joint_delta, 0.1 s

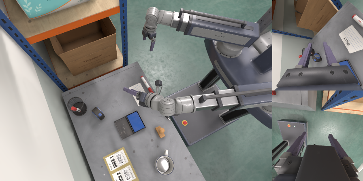R joints 39 21 13 0 -90 -39, 385 -446 919, 0 0 -100, 0 -100 0, 80. L joints -19 61 75 47 -55 59, 642 -182 1025, 35 -75 -56, -67 21 -71, 40. Torso joints 668. Camera 787 113 1876, -19 -31 -93, -89 45 4

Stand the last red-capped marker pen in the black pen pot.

L515483482561421655500
